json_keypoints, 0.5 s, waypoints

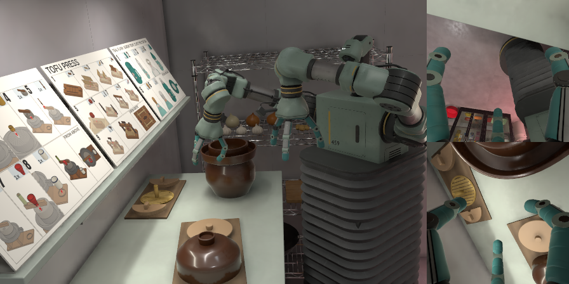R 524 -273 1031, 6 -35 -94, 12 93 -34, 93, tips 0 -59 147, 45 26 147, -45 26 147. L 445 84 1121, 0 0 -100, 0 -100 0, 142, tips 0 82 147, 71 -41 147, -71 -41 147. Base. Camera 1284 931 1524, -53 -79 -30, -81 57 -8
{"right": {"points": [516.5, -231.5, 1143.7, 516.7, -326.2, 1050.7, 530.7, -220.4, 1012.2], "thumb": [0.0, -59.5, 146.7], "index": [45.4, 26.1, 146.8], "middle": [-45.4, 26.1, 146.8]}, "left": {"points": [444.9, 84.3, 1241.2, 444.8, 3.4, 1121.1, 444.7, 165.5, 1121.3], "thumb": [0.0, 82.0, 146.6], "index": [71.1, -41.0, 146.5], "middle": [-71.1, -41.0, 146.5]}, "base": [0.0, 0.0, 0.000]}

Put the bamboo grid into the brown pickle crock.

{"right": {"points": [554.6, -257.6, 1096.5, 574.3, -361.3, 1028.3, 575.6, -303.5, 981.4], "thumb": [0.0, -42.3, 146.8], "index": [25.6, 14.9, 146.9], "middle": [-25.5, 14.9, 146.9]}, "left": {"points": [444.9, 84.5, 1241.1, 444.9, 3.5, 1121.1, 444.7, 165.6, 1121.2]}, "base": [0.1, -0.2, 0.001]}
